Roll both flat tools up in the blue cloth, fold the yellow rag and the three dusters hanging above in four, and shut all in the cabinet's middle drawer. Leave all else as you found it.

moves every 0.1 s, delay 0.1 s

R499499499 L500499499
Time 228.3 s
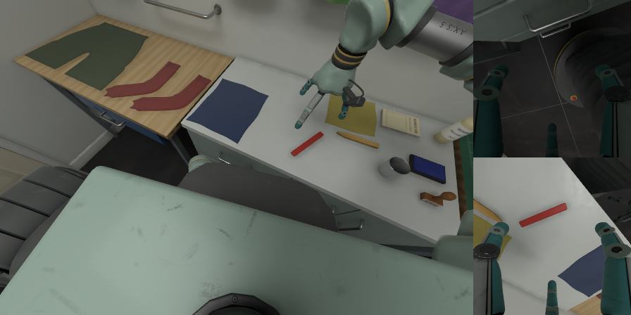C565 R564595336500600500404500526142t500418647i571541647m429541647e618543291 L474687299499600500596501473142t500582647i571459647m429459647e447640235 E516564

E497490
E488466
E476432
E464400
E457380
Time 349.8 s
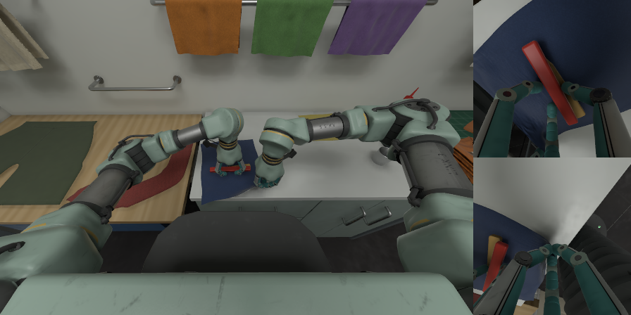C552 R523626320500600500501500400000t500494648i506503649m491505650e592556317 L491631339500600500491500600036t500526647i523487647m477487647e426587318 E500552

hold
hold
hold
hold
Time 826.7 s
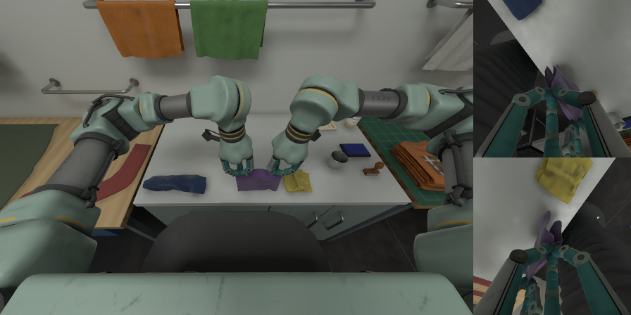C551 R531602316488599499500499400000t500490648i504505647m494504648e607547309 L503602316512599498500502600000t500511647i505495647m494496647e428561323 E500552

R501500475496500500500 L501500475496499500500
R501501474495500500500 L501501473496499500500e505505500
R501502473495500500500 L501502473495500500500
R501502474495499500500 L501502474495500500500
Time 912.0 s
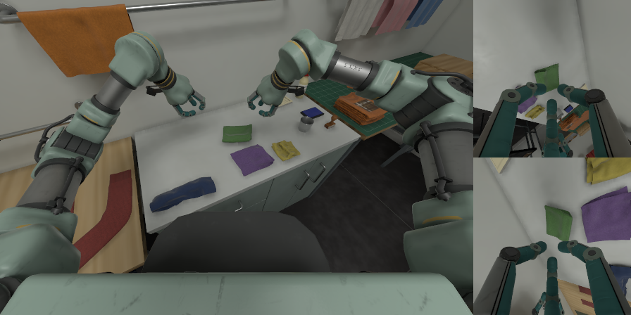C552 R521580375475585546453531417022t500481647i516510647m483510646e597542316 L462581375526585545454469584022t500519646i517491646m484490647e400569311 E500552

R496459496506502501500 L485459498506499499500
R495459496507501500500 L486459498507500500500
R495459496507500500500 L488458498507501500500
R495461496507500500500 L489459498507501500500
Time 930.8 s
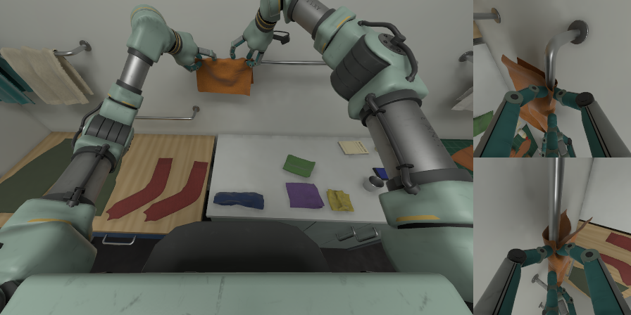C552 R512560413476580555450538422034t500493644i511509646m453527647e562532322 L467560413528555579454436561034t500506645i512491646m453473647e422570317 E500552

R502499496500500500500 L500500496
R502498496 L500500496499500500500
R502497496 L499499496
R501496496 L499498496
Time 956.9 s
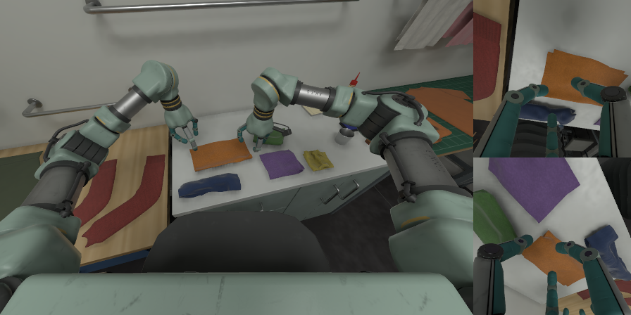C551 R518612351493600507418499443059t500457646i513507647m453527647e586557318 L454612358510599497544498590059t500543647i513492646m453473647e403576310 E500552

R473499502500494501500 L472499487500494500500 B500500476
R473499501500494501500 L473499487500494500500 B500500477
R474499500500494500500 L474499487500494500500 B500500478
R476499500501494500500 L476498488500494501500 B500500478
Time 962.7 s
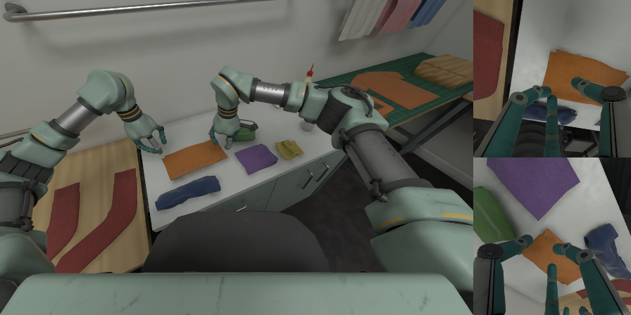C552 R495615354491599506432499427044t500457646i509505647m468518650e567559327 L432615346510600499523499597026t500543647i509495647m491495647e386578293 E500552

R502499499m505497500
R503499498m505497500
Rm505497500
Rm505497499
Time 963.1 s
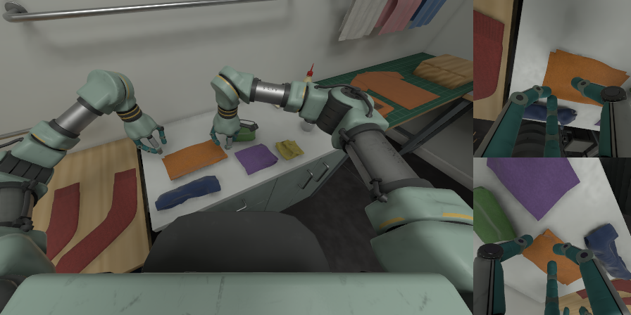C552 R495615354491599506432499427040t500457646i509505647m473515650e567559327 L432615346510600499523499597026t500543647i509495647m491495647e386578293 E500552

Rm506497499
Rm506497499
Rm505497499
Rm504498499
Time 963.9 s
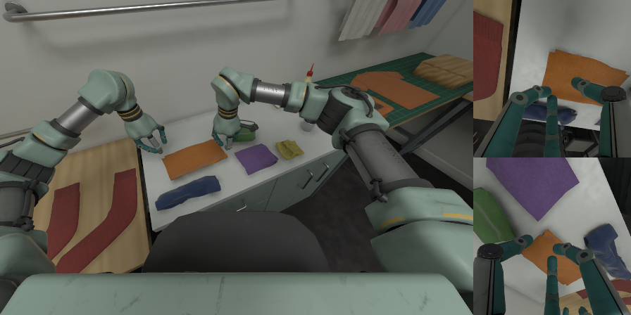C552 R495615354492599506431499428031t500457646i509505647m485509649e567559327 L432615347510600499525499597026t500543647i509495647m491495647e387578293 E500552

R482505490501506500500m503498499 L515501521500513500500
R481506489501507500500m503498499 L516501523500515500500
R480507488501507500500m503498499 L517502522500515500500
R480508488501508500500m503498499 L517503521500516500500
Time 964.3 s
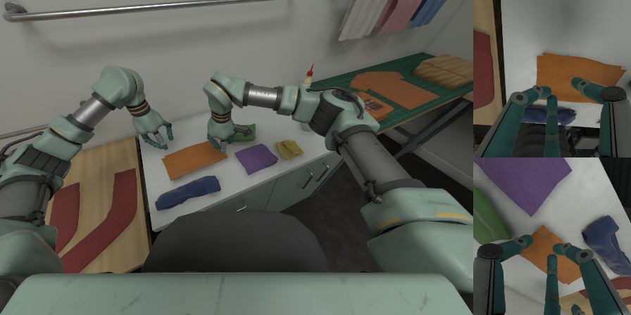C552 R489618351492599507426499433028t500457646i509505647m488507647e561561327 L437616355510599497539499592026t500543647i509495647m491495647e395579301 E500552

R480509488501508500500 L516504518500516500500
R481509489501508501500m502499500 L515505516500516499500e524503517
R481510489501508501500 L514506514500515499500e522502515
R481510490501508501500 L513507513500515500500
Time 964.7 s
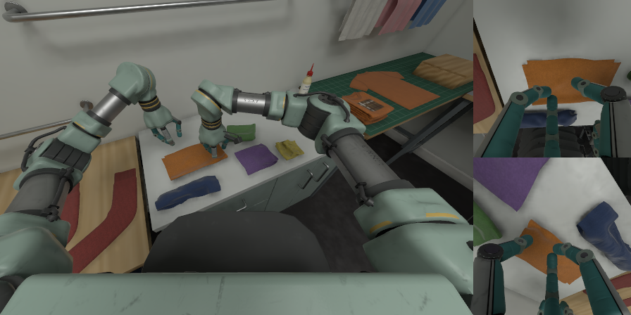C552 R482621347493599509420500439026t500457646i509505647m491505647e555564327 L442618361509599494555500584026t500543647i509495647m491495647e402580306 E500552

R481510490500507500500 L513508511500516500500
R482510490500507500500 L512509510500516500500
R482511490 L510510508500516500500
R483511492 L509511506500516500500
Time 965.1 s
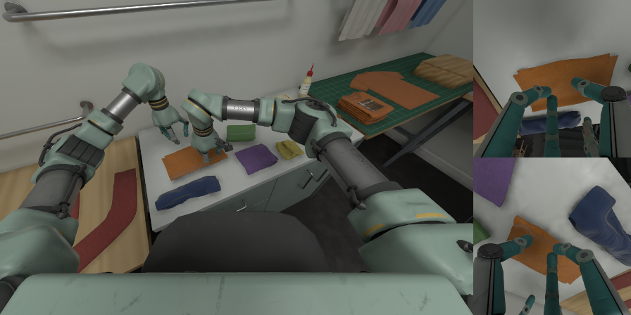C552 R476625344493599510416500446026t500457646i509505647m491505647e549567326 L445621365508599492569500573026t500543647i509495647m491495647e409582310 E500552

R482512493 L508511504500516500500
R482513495 L506512503500515500500
R481514496 L505513501500514500500
R482514498 L503516499500511500500
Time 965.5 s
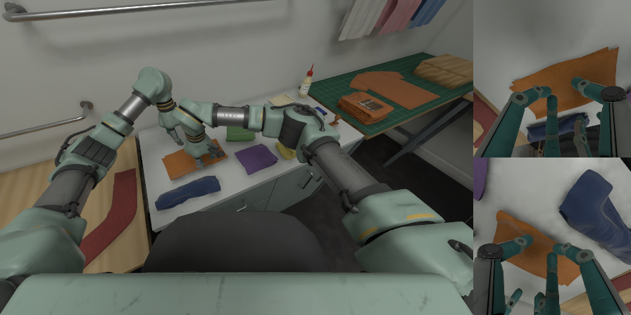C552 R471628343494599510415500447026t500457646i509505647m491505647e544570325 L447625367507599490579500561026t500543647i509495647m491495647e412584311 E500552

R484513498 L503519497501507500500
R486511499 L503521496
R490509499 L503518496
R493506499 L503514496
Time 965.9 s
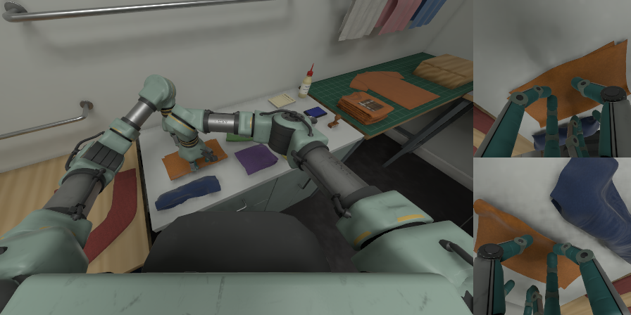C552 R465634342494599510415500447026t500457646i509505647m491505647e537573322 L448632366506599490585500553026t500543647i509495647m491495647e415590310 E500552

R496503499 L503507497500500500500
L502502497
hold
hold
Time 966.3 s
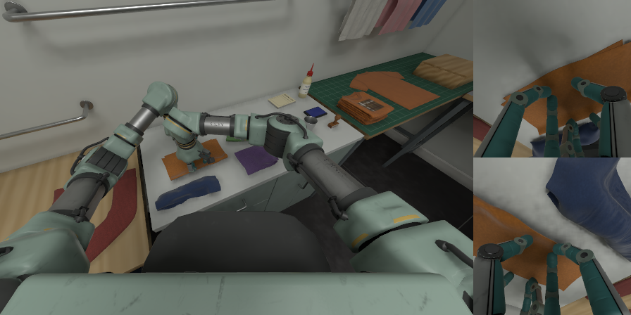C552 R463635342494599510415500447026t500457646i509505647m491505647e536574322 L449635366506599490585500553026t500543647i509495647m491495647e416592309 E500552

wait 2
R501500499 L501500499
R501501499 L501501499
R501503499 L501503499
R501503499 L501503499
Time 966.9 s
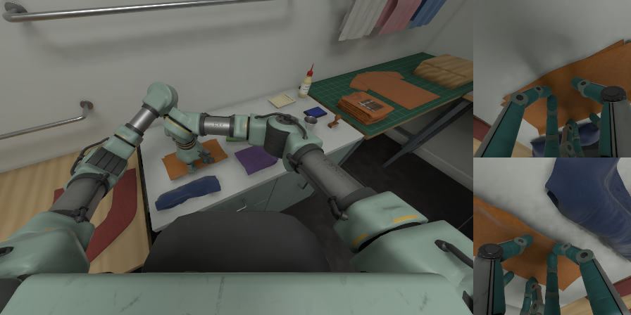C552 R463635342493599510415500447026t500457646i509505647m491505647e536574322 L448635366506599490585500553026t500543647i509495647m491495647e416593309 E500552

R501504499 L501503499
R501504499 L501503499
R501504499 L501504499
R502504499 L501504498e507507499
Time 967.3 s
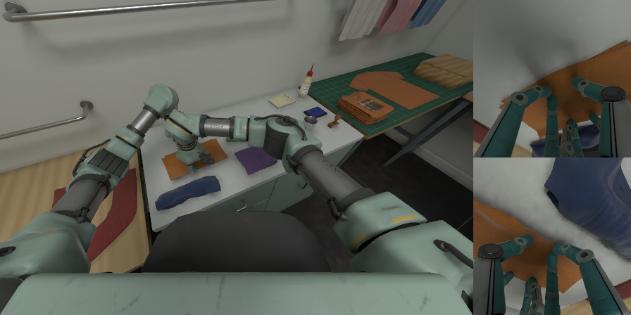C552 R463637342493599510415500447026t500457646i509505647m491505647e536575321 L449637366506599490585500553026t500543647i509495647m491495647e416594309 E500552

R501503499 L501503498
R501502499 L501502498
R501501499
hold
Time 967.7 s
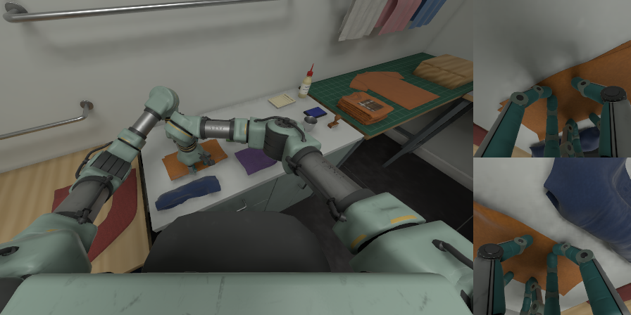C552 R463639342493599510415500447025t500457646i508504646m491505647e535576321 L449639366506599490585500553025t500543647i508496646m491495647e417596308 E500552

hold
hold
Lt500495500
hold
Lt500495500
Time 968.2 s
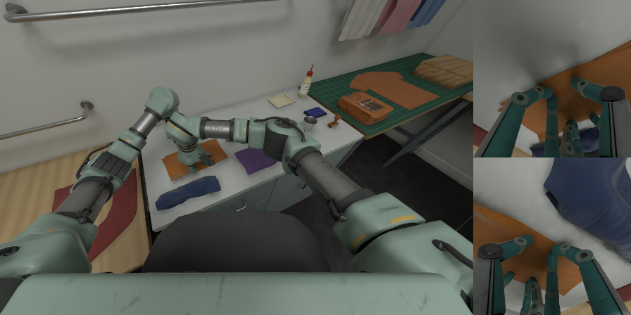C552 R463639343493599510415500447025t500457646i507504646m491505647e535576321 L448639366506599490585500553022t500539647i507496645m491495647e417596309 E500552

Lt500495500
Lt500495500
Lt500495500
hold
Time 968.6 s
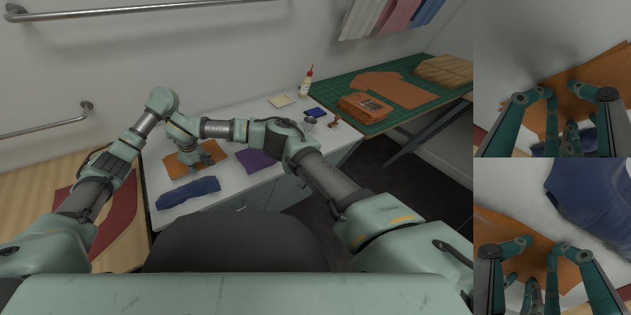C552 R463639343493599510415500447025t500457646i507504646m491505647e535576321 L448639366506599490585500553019t500535647i507496645m491495647e417596309 E500552

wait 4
Rt500505501
Rt500502502
Rt500502502
Rt500503501
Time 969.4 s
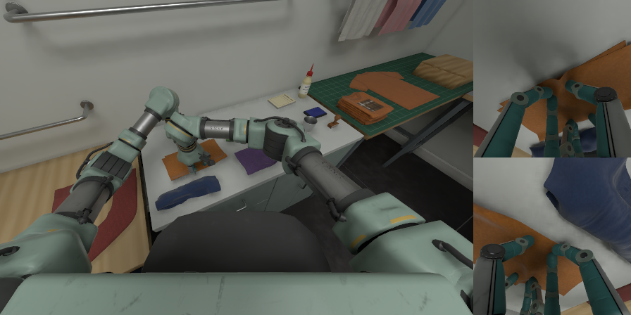C552 R463639343494599510415500447024t500459648i508504646m491505647e535576321 L448639366506599490585500553018t500532647i507496645m491495647e417596309 E500552

Rt500504501
Rt500505500
Rt500505500
Rt500506500
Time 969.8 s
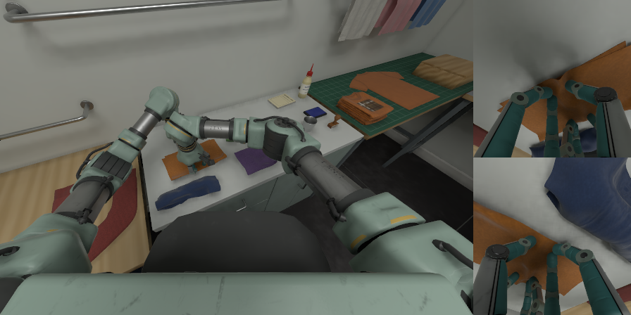C552 R463638343494599511415501447022t500463648i508505647m491505647e535576321 L448639366506599490585500553018t500532647i507496645m491495647e417596309 E500552

hold
Rt500506500
Rt500506500
Rt500506500
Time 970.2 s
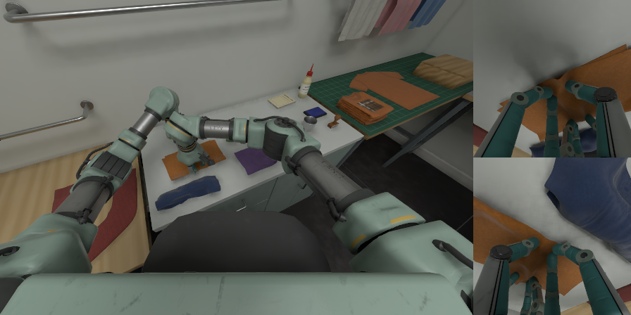C552 R463638343494599511415501447018t500468648i508505647m491505647e535576321 L448639366506599490585500553018t500532647i507496645m491495647e417596309 E500552

Rt500506499
Rt500506499
Rt500506499
Rt500506499
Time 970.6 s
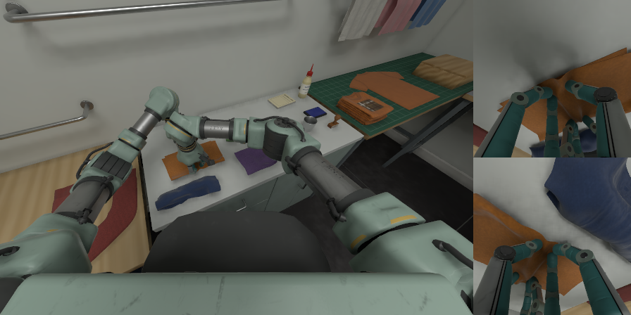C552 R463638343494599511415500447014t500475648i508505647m492505647e535576321 L448639366506599490585500553018t500532647i507496645m491495647e417596309 E500552

Rt500506499 Lt500496500
Lt500497501
Lt500497501
Lt500497501
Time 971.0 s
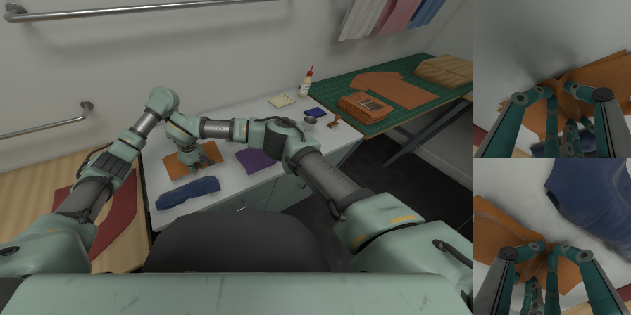C552 R463639343494599510415500447011t500479647i508505646m491505647e535576321 L449639366507599490585500553015t500529648i507495646m491495647e417596309 E500552

Lt500496501
hold
Lt500496501
Lt500496500
Lt500496500
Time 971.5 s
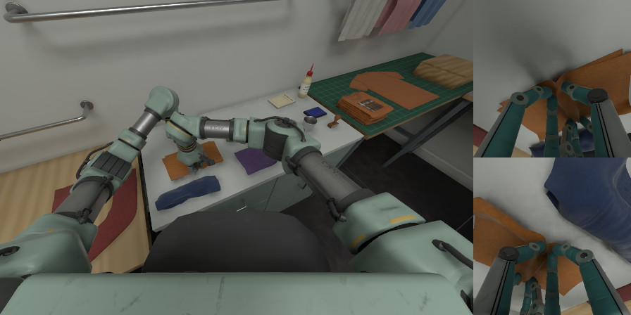C552 R463639343494599510415500447011t500479647i508505646m491505647e535576321 L449638366507599490585499553013t500525649i507495646m491495647e417596309 E500552

Lt500495500
Lt500495500
Lt500495500
Lt500494499
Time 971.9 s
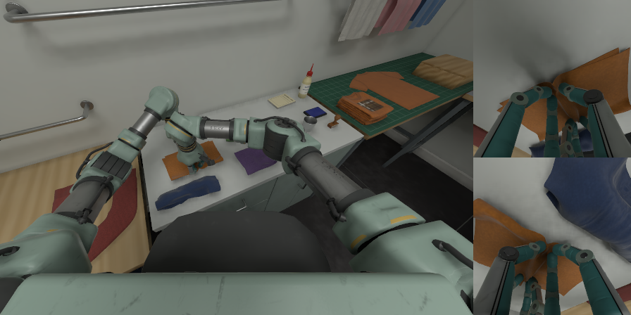C552 R463639343494599510415500447011t500479647i508505646m491505647e535576321 L449638366507599490585499553010t500520649i507495646m491495647e417596309 E500552

Lt500494498
Lt500493498
Lt500494498
Lt500494498
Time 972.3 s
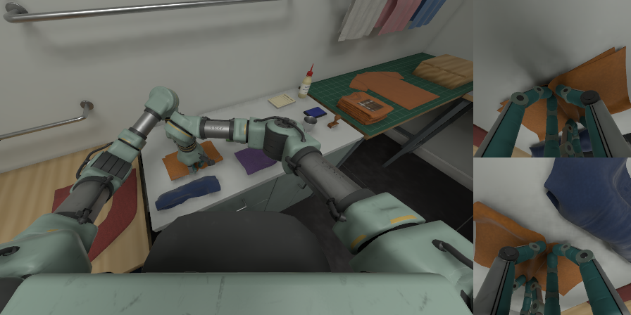C552 R463639343494599510415500447011t500480647i508505646m491505647e535576321 L449639366507599490585500553006t500514647i507495646m491495647e417596309 E500552

Lt500494498
Rt500504500 Lt500494498
Lt500494498
Lt500493498
Rt500504500 Lt500493497
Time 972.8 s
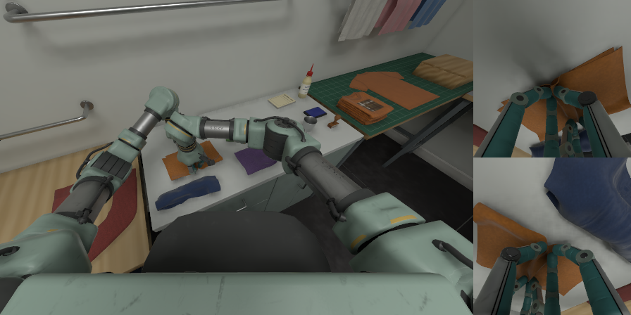C552 R463639343494599510415500447009t500482647i507505646m491505647e535576321 L449639366507599490585500553004t500511647i507495646m491494647e417596309 E500552

Lt500493497
Rt500504500 Lt500493497
Rt500505499
Rt500505498
Rt500506498
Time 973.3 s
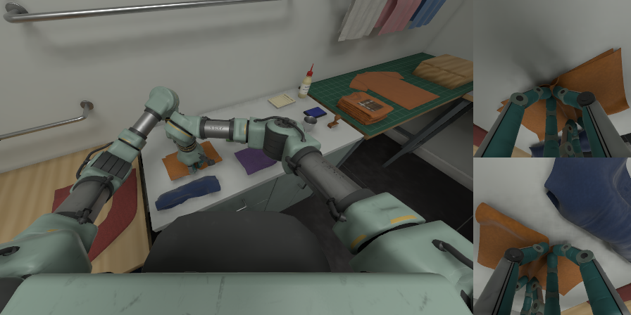C552 R463639343494599510415500447007t500486647i507506647m491505647e535576321 L449639366507599490585500553004t500510647i507494646m491493647e417596309 E500552

hold
Rt500505498
Rt500506498
hold
Rt500506498
Rt500499500i498496500m504497499 Lt500499500i499503501m503504500
Ri497496500m505497499 Li498504501m504504500
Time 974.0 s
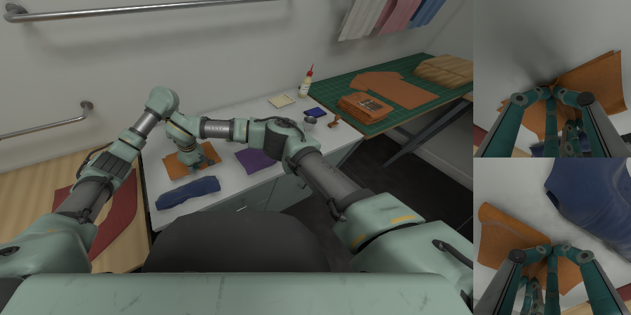C552 R463639343493599510415500447004t500490647i507506647m492505647e535576321 L449639366507599490585500553004t500510647i507494646m492493647e417596309 E500552

Ri497496500 Li497504500m505505499
Ri496496500m505497500 Li496504500m506505499
Ri496496500m505497500 Li500502500m506505499
Ri499498499m505498499 Lt500495498i499502499m504504498
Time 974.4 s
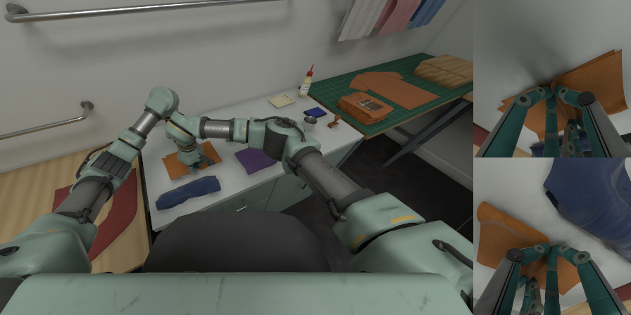C552 R463638343493599510415500447002t500487647i505504648m494502649e535576322 L448638366506599490585500553002t500512649i505496647m494495649e417595309 E500552

Rt500509496i491493494m511495493 Lt500488495i491507494m511508493
Rt500515493i483489488m519491487 Lt500482491i483511488m518512486
Rt500519490i478486483m523488482 Lt500478488i478514484m523515482
Lt500479488
hold
L500501499
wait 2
R501498498 L501498499
R501494498 L501494499
R501487498 L500487499
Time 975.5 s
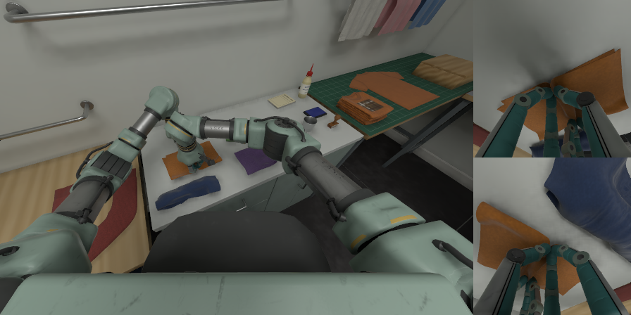C552 R463638343493599510415500447000t500488647i505504647m494502648e535576322 L448638366507599490585500553001t500511648i505496647m495495648e417595309 E500552

R501481498 L500481498
R502475498 L500475498
R502474498 L501473498
R501473499 L501473498
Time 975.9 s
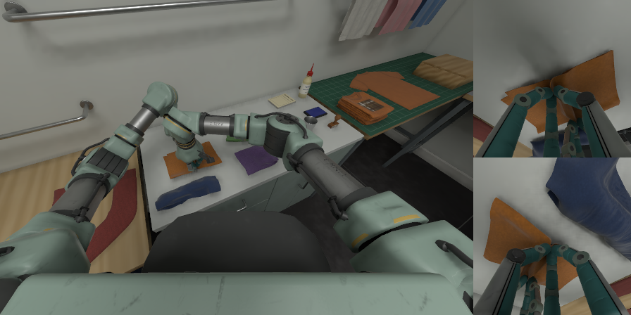C552 R463633342493599510415500447000t500488647i505504647m495502648e536571322 L448633365506599490585500553000t500511648i505495647m495495648e415590309 E500552

R501474499 L501473499
R501474499 L501474499
R501473499501498499500 L501474499500499499500
R502473500501496498500 L501473499501497498500
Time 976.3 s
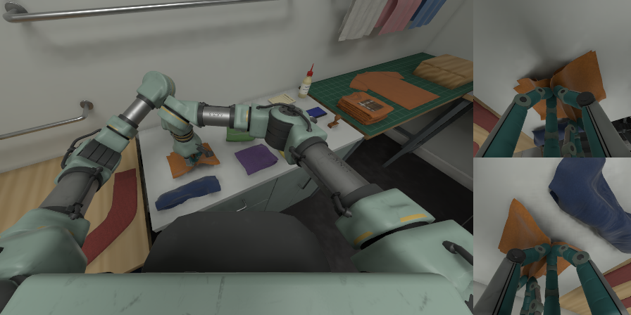C552 R463626342493599510415500447000t500488647i505504647m495503648e536567323 L448626366506599490585500553000t500511648i505495647m495495648e413586311 E500552

R503473501502494498500 L500473499502494498500
R503474502502493498500 L499473500502493498500e491481501
R504475503502493498500 L499474500502492498500e491481501
R505475505502493497500 L499474501502492497500
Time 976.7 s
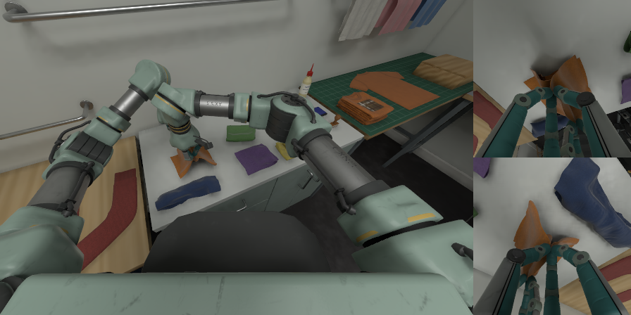C552 R463618343495599511418502443000t500488647i505504647m495503648e536561324 L448618366509599492582498557000t500511648i505495647m495495648e410580311 E500552

R506475506502493497500 L499474501502492497500
R506476507502493497500 L498475501502492497500
R506478507502493498500 L499477501502493497500
R505483505502494498500 L499481501501495498500
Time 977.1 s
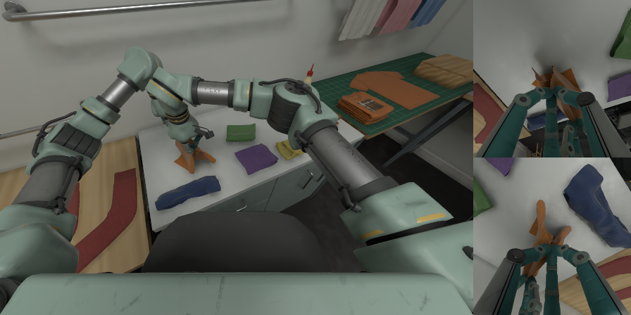C552 R465609346497599514424507436000t500488647i505504647m495503648e536552324 L448609367513599495576493564000t500511648i505496647m495495648e406572311 E500552

R504487504 L500486501501496499500
R503492502 L500492500
hold
hold
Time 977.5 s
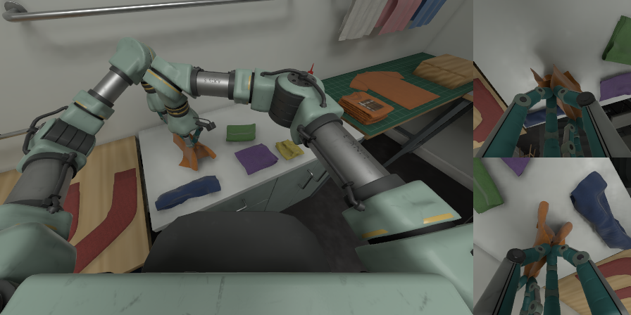C552 R466605347498599515427509433000t500488647i505504647m495503648e536549324 L447605367514599497573491568000t500511648i505496647m495495648e406570311 E500552

hold
hold
hold
hold
